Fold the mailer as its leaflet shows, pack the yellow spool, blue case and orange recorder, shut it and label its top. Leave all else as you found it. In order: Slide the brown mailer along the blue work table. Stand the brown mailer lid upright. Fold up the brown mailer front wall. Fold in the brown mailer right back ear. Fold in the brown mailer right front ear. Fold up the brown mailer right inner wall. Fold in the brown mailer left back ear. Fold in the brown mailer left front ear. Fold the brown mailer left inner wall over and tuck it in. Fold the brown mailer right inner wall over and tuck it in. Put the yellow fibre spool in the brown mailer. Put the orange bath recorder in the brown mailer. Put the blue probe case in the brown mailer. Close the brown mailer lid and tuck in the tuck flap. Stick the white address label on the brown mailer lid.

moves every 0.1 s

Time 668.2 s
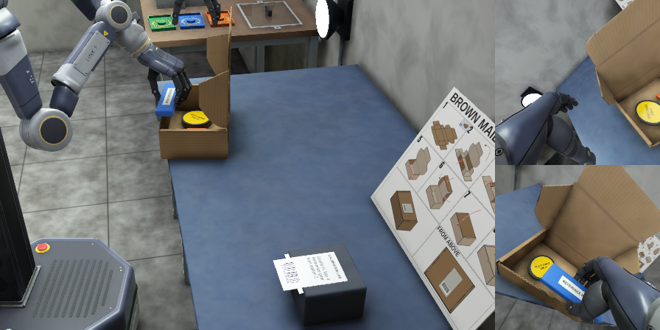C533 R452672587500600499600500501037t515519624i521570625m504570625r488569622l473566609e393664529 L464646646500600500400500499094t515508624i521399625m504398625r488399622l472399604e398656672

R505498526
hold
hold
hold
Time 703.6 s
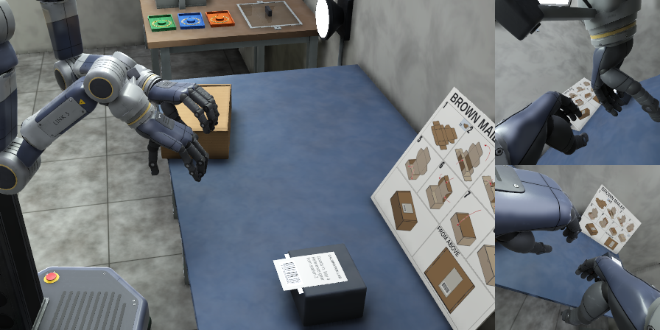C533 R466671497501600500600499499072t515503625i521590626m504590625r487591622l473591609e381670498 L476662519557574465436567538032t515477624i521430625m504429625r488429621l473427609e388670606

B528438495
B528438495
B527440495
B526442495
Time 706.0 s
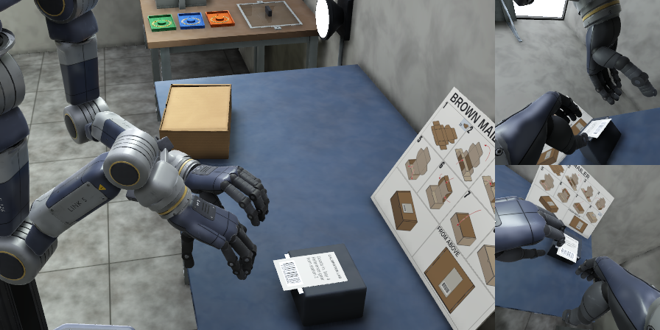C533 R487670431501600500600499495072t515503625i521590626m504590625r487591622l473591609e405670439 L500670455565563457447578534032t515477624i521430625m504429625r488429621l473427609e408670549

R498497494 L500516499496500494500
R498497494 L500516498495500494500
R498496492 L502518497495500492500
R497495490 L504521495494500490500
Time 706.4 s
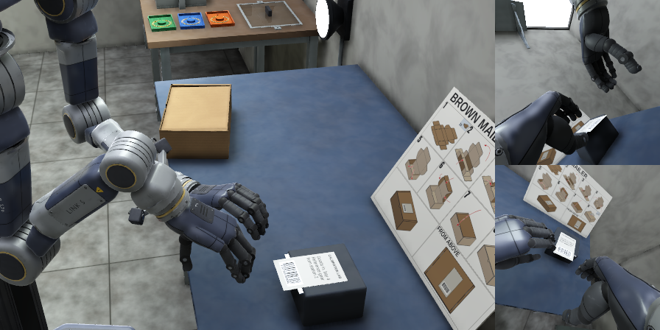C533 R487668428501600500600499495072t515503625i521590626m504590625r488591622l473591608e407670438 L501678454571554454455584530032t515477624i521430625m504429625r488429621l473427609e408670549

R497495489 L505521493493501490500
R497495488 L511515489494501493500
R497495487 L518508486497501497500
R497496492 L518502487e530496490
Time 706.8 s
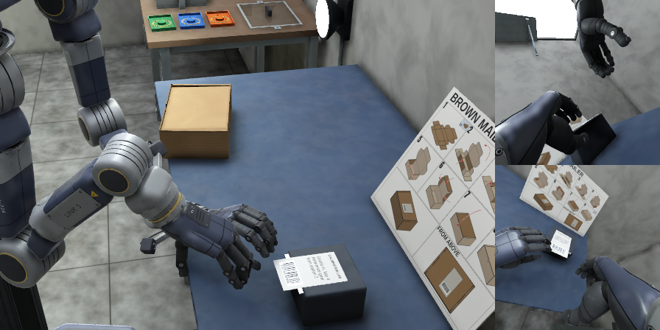C533 R486666422501600500600499495072t515503625i521590626m504590625r487591622l473591608e409670437 L507684449575542450465591523032t515477624i521430625m504429625r488429621l473427609e419670545

L515500490e523496492
L513499493
L510499493
L506499496
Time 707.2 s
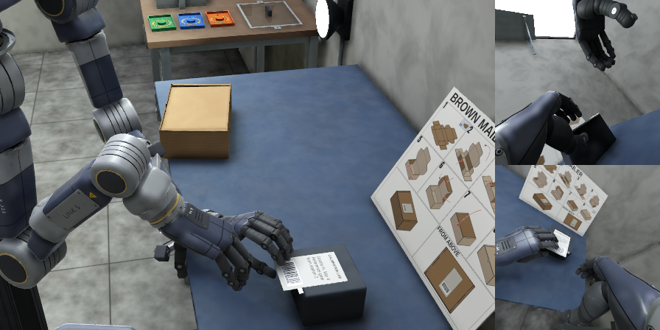C533 R486666421501600500600499495072t515503625i521590626m504590625r487591622l473591609e409670437 L513685445575542450465591523032t515477624i521430625m504429625r488429621l473427609e427668542

hold
hold
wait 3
L498499500
hold
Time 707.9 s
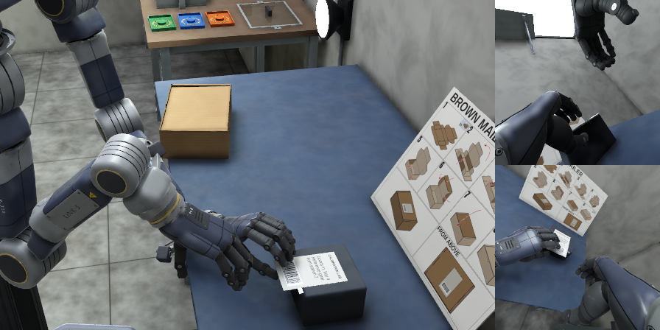C533 R486666421501600500600499495072t515503625i521590626m504590625r487591622l473591609e409670437 L514685445575543450465590524032t515477624i521430625m504429625r488429621l473427609e427668542

hold
hold
Lt500495500i500504500m500505500r500504500l500504500
hold
Lt500495500i500504500m500505500r500504500l500505500
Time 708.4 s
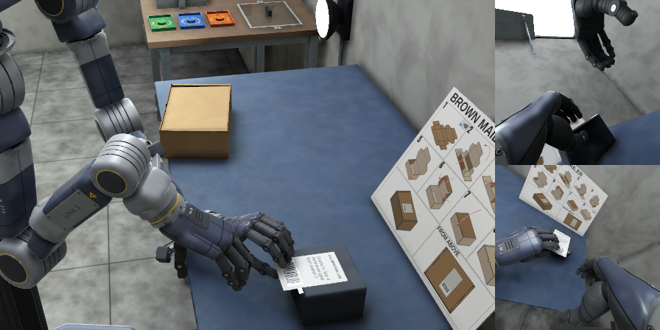C533 R486666421501600500600499495072t515503625i521590626m504590625r487591622l473591609e409670437 L513685445575543450465591524024t515472624i521434625m504434625r488433621l473430609e427668542

Lt500495500i500504500m500505500r500504500l500505500
Lt500496500i500504500m500505500r500504500l500505500
Lt500496500i500504500m500505500r500504500l500505500
Lt500496500i500504500m500505500r500504500l500505500
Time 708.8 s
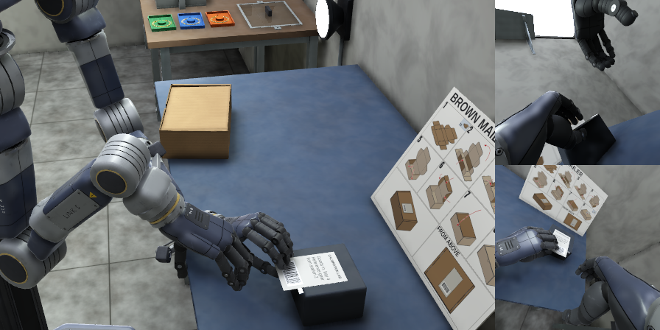C533 R486666421501600500600499495072t515503625i521590626m504590625r487591622l473591608e409670437 L513685445575543450465591524014t515467625i521438625m504440625r488437621l473437609e427668542

Lt500495500i500504500m500505500r500504500l500505500
Lt500495500i500505500m500505500r500504500l500506500
Lt500495500i500505500m500505500r500504500l500506500
Lt500495500i500505500m500505500r500504500l500506500
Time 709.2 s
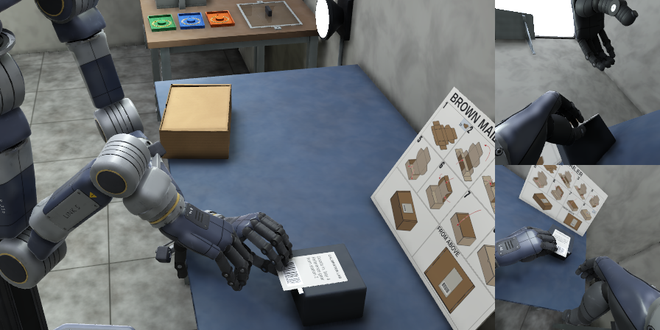C533 R486666421501600500600499495072t515503625i521590626m504590625r487591622l473591609e409670437 L513685445575543450465591524002t515462625i521444625m504445626r488443621l473444610e427668542

Lt500495500i500505500m500505500r500504500
Lm500502499r500505500l500503500
Lt500491497i500503499m500504498r500507500l500504500
Lt501483493i500506497m500506497
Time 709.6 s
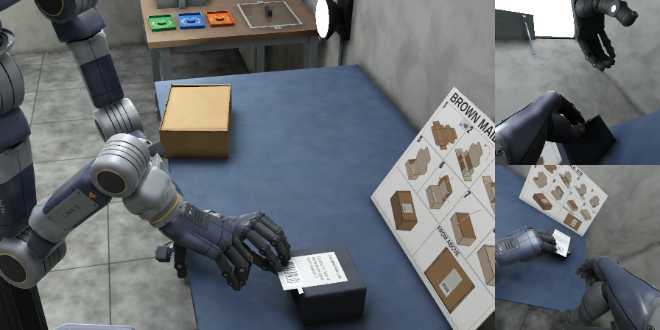C533 R486666421501600500600499495072t515503625i521590626m504590625r487591622l473591608e409670437 L513684445575542450465591523000t515460625i521446626m504446626r488449622l473449610e427668542

Lt502479490i499510495m501508496r500502499
L500501501500500500500t502481492r500503499
Lt502481492i499512495m501509496l500501500
L499501501
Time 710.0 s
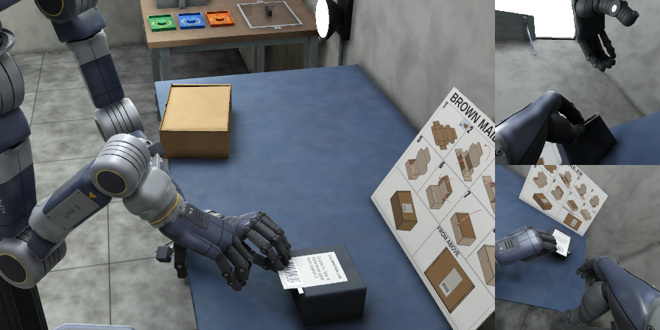C533 R486666421501600500600499495072t515503625i521590626m504590625r487591622l473591608e409670437 L514684445576542450465591523000t516458624i521446625m505447626r487450622l473450610e428668542

L497499501r501503499
L494494500m500508496
L491489499
L488483499
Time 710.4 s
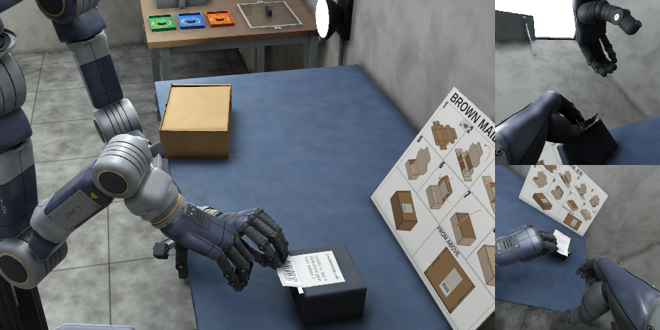C533 R486666421500600500600500495072t515503625i521590626m504590625r487591622l473591609e409670437 L512681444575542450465591524000t516457624i521446625m504448625r488451621l473451610e426668542

L488479501
L490478500
R500500500 L491476501t501484493i499513495
L492472504t500489496i499510497m500504498
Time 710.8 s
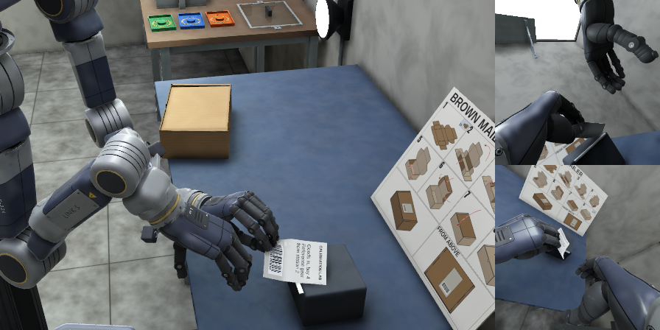C533 R486666421500600500600500495072t515503625i521590626m504590625r487591622l473591609e409670437 L508671444575542450465591523000t516457623i521446625m504449625r488452621l473451610e421669544

L491469506
L490468507
L492476505
L496488503
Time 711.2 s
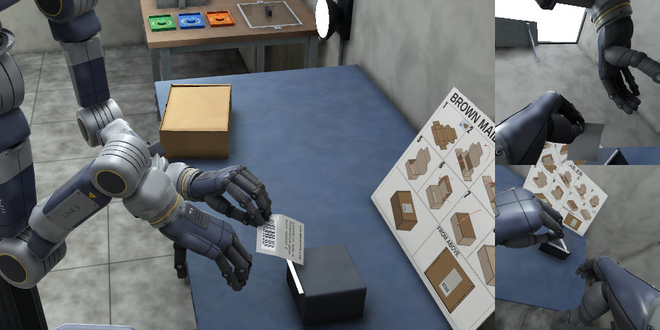C533 R486666421501600500600499495072t515503625i521590626m504590625r487591622l473591609e409670437 L505660447575542450465591524000t515458624i520446626m504449625r488452621l473451610e417670545

hold
hold
hold
hold
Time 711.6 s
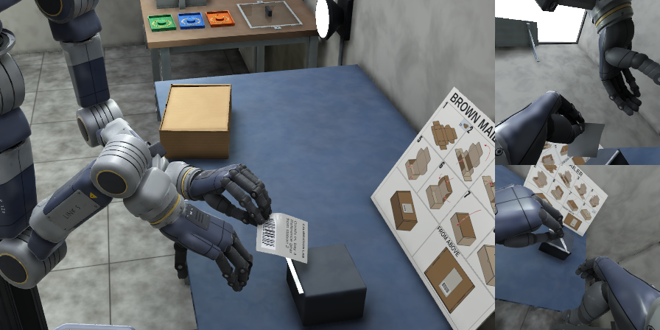C533 R486666421500600500600500495072t515503625i521590626m504590625r487591622l473591609e409670437 L505659447575542450465591523000t515458624i520446626m504449625r488452621l473451610e417670545

R505498509499492501500t500501500m500499500r500497500l500499500 L500478504500501500500
R511498517499485502500t501509500i500496500m500497500 L501458509
R512498518499485502500t500502500i500499500m500499500r500498500 L500458513501502501500
R510498515499488501500t501511500i500494500m500496500l499503499 L500468514501503501500
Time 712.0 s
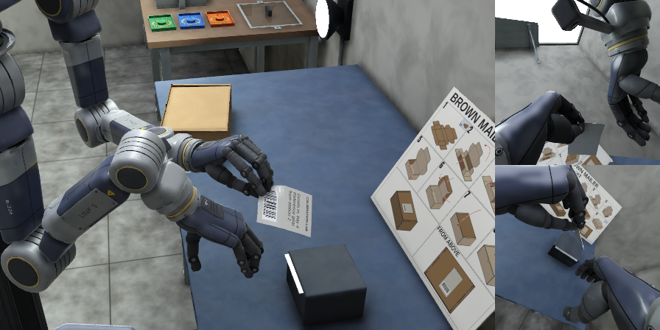C533 R490666427498600499599502514065t515508625i521588626m504588625r488589622l474587610e414669434 L505645450573544448464590525000t515458624i520446626m504449625r488452621l473451610e416670545

R508498513499489501500t500497500i500501500m501500500 L501472516501503501500
R506498512500490501500i500501500m500501500 L501479518502503501500
R506498510500492501500 L500488520502504501500
R505499509499493501500 L501493521501504502500
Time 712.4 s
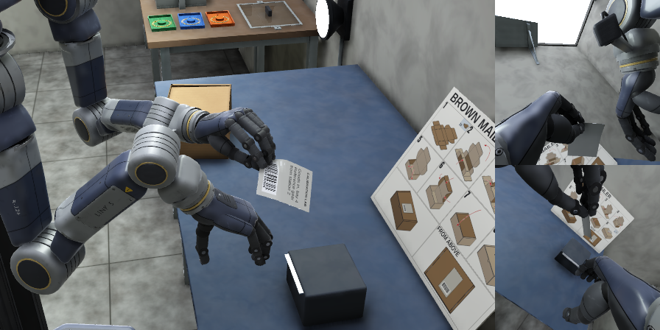C533 R493665432496600498596504527067t515506625i521588626m504589625r488589622l473588609e419668431 L506638458570546445464589529000t515458624i520446626m504449625r488452621l473451610e415670547

R505499509499493501500 L502493521501504502500
R505499509500492501500 L502494521502504502500
R506498509500492501500 L501497523502504502500
R506498510499492501500 L501501525502505502500
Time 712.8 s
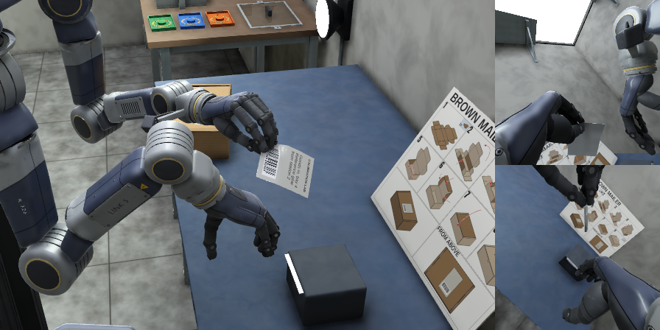C533 R496665435495600496592506538067t515506625i521588626m504589625r488589622l473588609e423667430 L506636467565550443463587533000t515458624i520446626m504449625r488452621l473451610e413670551

R506498510499491501500 L502501526502505502500
R506499510500491501500 L502501526502505502500
R508499513500489501500 L503509530503506503500
R511498517499486502500 L503518536503507503500
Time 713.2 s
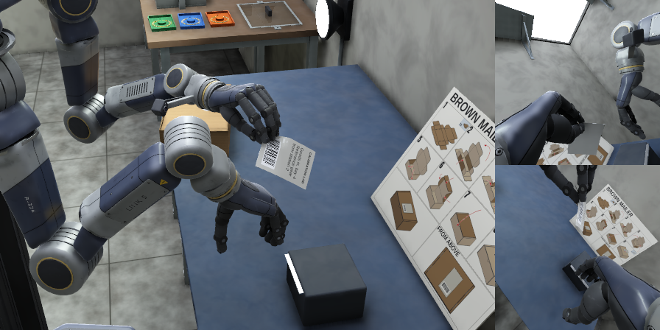C533 R500665440494600494585508553067t515506625i521588626m504589625r488589622l473588609e428665428 L507640480558555439462584540000t515458624i520446626m504449625r488452621l473451610e409670551

R513497519499484502500 L502528533502506502500t501489496i500510495
R514498520499483502500 L501538523502505502500t501487495i500511495
R513498520499482502500 L500533512501503501500t501485494i499512494
R513498520499482502500 L500516505t501487495i499511495
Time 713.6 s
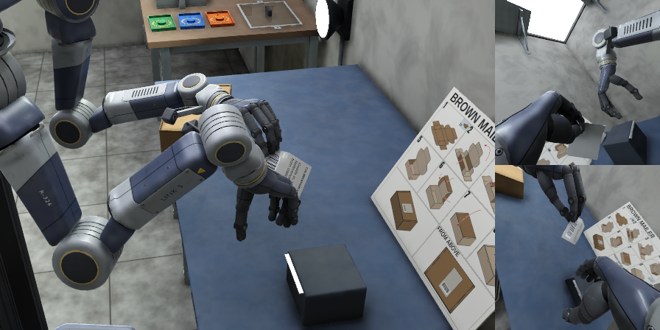C533 R506664449492599490567513573067t515506625i521588626m504589625r488589622l473588609e437661426 L508653488553557437463583543000t515458624i520447625m504449625r488452621l473451610e402670545

R510498514499487502500 L499503501t501489496i499510496m500503499
hold
R499499502
hold
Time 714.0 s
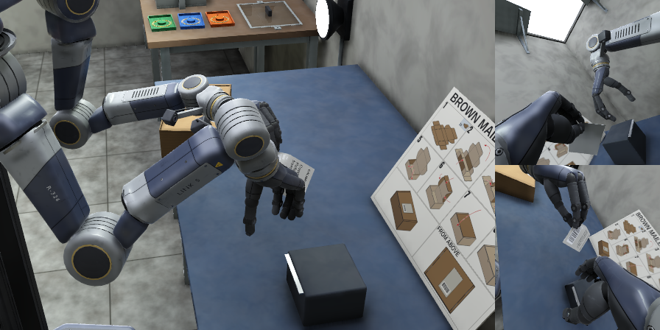C533 R508664452491599489561514578067t515506625i521588626m504589625r488589622l473588609e442658426 L508653488553557437463582543000t515458624i521447625m504449626r488452621l473451610e401670545

R499499500
B499502500
B496508500
B491517501
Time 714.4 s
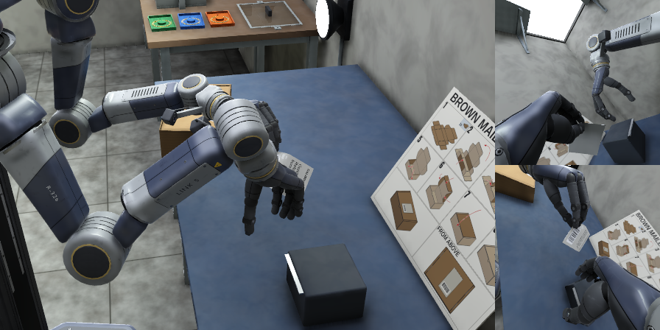C533 R507664453491599490561514578067t515506625i521588626m504589625r488589622l473588609e441658427 L507653490553557437463582544000t515458624i521447625m504449626r488452621l473451610e401670546

B487525502
B483532502
B479539502
B476546503
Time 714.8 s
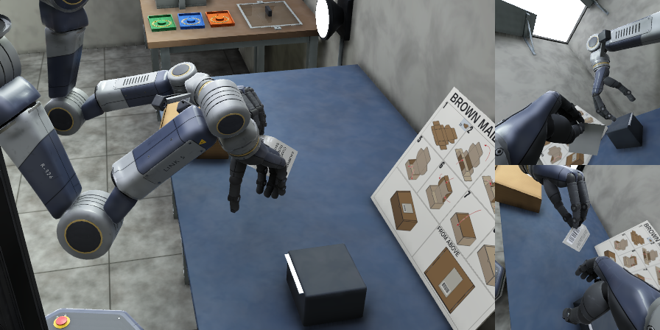C533 R500663470491599489561514578067t515506625i521588626m504589625r488589622l473588609e435658441 L500653507554557438463582543000t515458624i521447625m504449626r488452621l473451610e394670560

B474551503
B472554503
B470557503
B468560504
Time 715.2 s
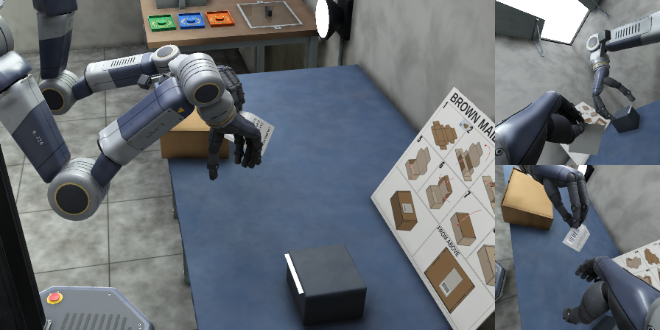C533 R489664496491599489560514579067t515506625i521588626m504589625r488589622l473588609e424658466 L488653532554557438462582543000t515458624i521447625m504449626r488452621l473451610e382670584

B468561504
B468561504
B469560504
B470558503
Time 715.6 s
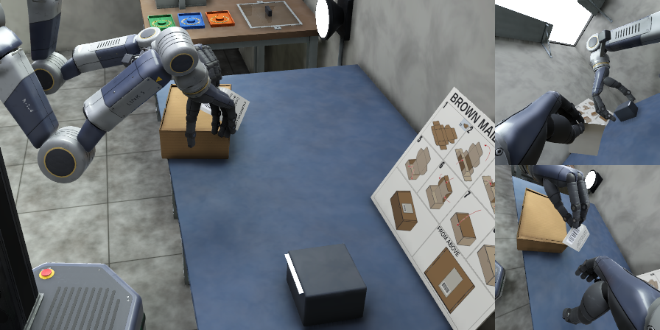C533 R476663525492599489559514580067t515506625i521588626m504589625r488589622l473588609e412658494 L475653561555557439462582542000t515458624i521447625m504449626r488452621l473451610e369670611

B472554503
B474549503
Lt501490497 B476544503
B480538502
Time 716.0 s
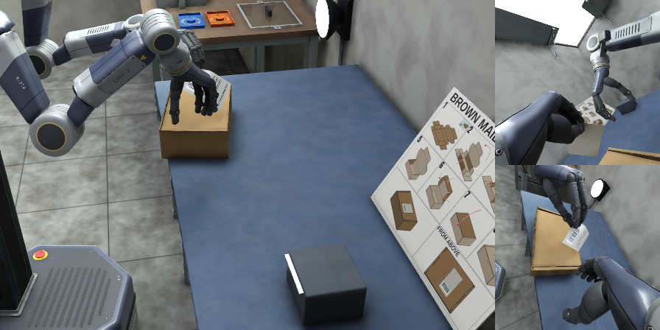C533 R466663547492599489558514580067t515506625i521588626m504589625r488589622l473588609e402658517 L464653584555557439462582542000t515458624i521447625m504449626r488452621l473451610e357670634

B484531502
B488523502
B492516501
B496508500
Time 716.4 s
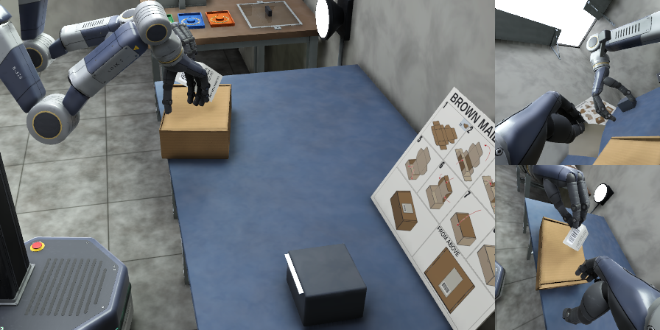C533 R461663557492599489558514580067t515506625i521588626m504589625r488589622l473588609e397658528 L460653594556557439461582542000t515458624i521447625m504449626r488452621l473451610e351670645

hold
hold
hold
hold
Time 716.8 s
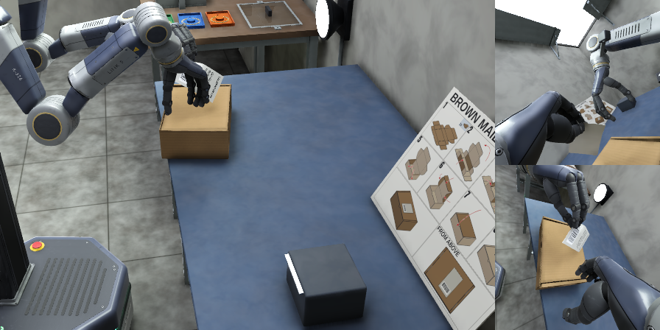C533 R461664556492599489558514580067t515506625i521588626m504589625r488589622l473588609e396658528 L460653593555557439461582542000t515458624i521447625m504449626r488452621l473451610e351670645

hold
hold
hold
hold
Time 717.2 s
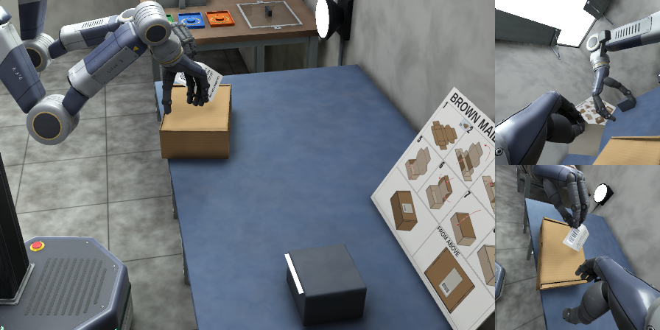C533 R461663557492599489558514580067t515506625i521588626m504589625r488589622l473588609e396658528 L460653593556557439461582542000t515458624i521447625m504449626r488452621l473451610e351670645

R501505514500499500500 L503517499
R503509525 L506533499501499500500
R502507520500499500500 L501533500
L493525500
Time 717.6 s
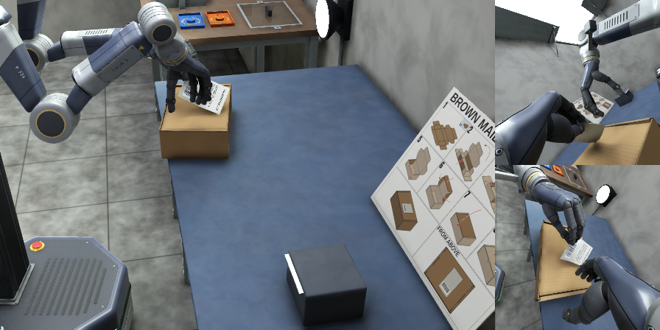C533 R462666564491599489557514581068t515506625i521588626m504589625r488589622l473588609e396658531 L461665593556557440461582542000t515458624i521447625m504449626r488452621l473451610e349670644

L489520499
R498500502 L488518499
R499508518 L489517500
R499515536 L492516501
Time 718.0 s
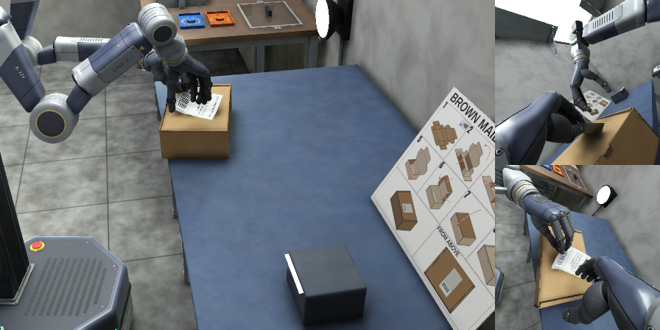C533 R462669569492599489557514581068t515506625i521588626m504589625r488589622l473588609e396659532 L456673593556557440461582542000t515458624i521447625m504449626r488452621l473451610e344668637

R499518540 L494514501
R500518534 L494512501
R499517520 L496506500
R498515508 L498502499
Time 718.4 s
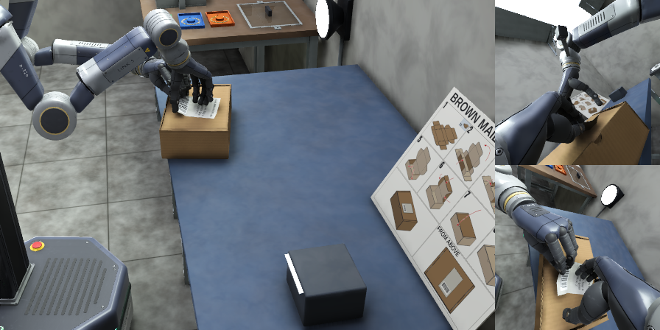C533 R462676581491599489557514581068t515506625i521588626m504589625r488589622l473588609e395660536 L455677593556557440461582542000t515458624i521447625m504449626r488452621l473451610e342668635

R499514502
R501513500
R506509499
R513507498 Lt502485494i500511495
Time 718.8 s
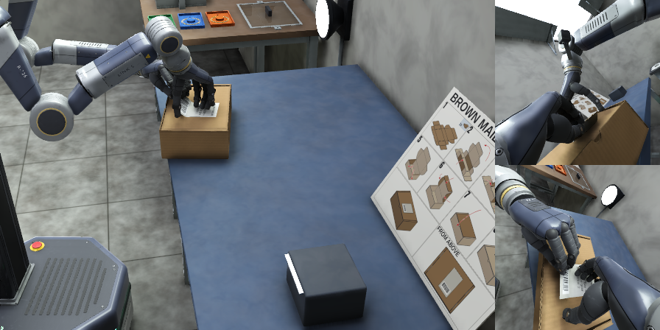C533 R464679582493599490557512582065t515506625i522585626m504587625r488589622l473588609e393661536 L455677593556558441461582542000t515460625i520448625m504450625r488452621l473451610e342668635

R517505498i499504500 Lt502482492m501503498
R516505498i498505500 Lt502480492i499511495
R510506498i498506500
R504507498m500504501
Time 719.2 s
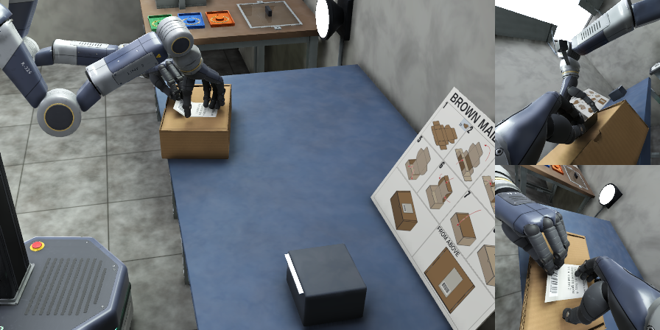C533 R469679582493599491556512582065t515506625i522585626m504586625r488589622l473588609e398658537 L455678593556558441461582542000t515460625i520448624m505450625r488452621l473451610e342668635

Ri498507499
Ri498507499m499505501
Ri498507499
hold
Rm499506502 Lt502485495i500508497m500502499
L498497499t501495499i500503499m500501500
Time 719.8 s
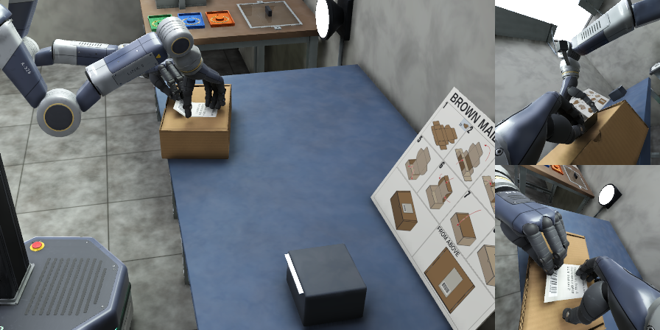C533 R470679582493599491556511582067t515506625i520589625m504586625r488589622l473589609e397659537 L455678593556558441461582542000t515460625i520448625m505450625r488452621l473451610e342668635

Ri500505500m499507502 L498496499t500501500i500499500m500499500r500499500l500499500
L498496498t500502500i500498500m500498500r500497500l500497500
Ri501503501m498508502 L499496499t500502499i500496500m500496500r500496500l500496500
L499496500t501502499i500495500m500495500r500495500l500495500
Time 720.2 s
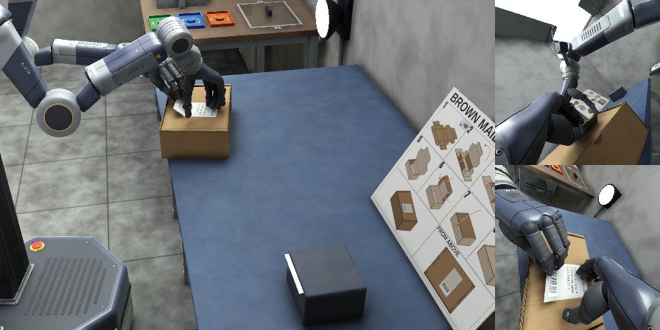C533 R470679582494599491557511582068t515506625i520591625m505587625r488589622l473589609e397659536 L455677593556557440461582542003t513465625i520446625m505448625r488449621l473448610e342668635

Ri501501500m498508501 L499496500t502509499i500487501m500487500r500484501l499484500
Rm498508501 L499496501t502513499i501487501m500486500r500487500
Ri500501500 L499496501t502512498m500488500l500490500
Ri501500500 L497496502t501508498i501496500r500493500l500492500
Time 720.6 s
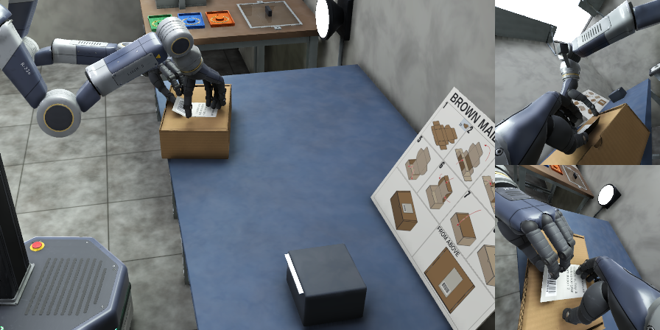C533 R470679582494599491557511582069t515505625i521591625m504589625r488589622l473589609e397659536 L455676592556557440461582542030t516477624i521433625m505433625r488435621l472433610e342668635

Ri500499500 L494497503i500498500
L492498503t500501499i500499500
L492498502t501499500
Ri499498500 L492498502t501497501
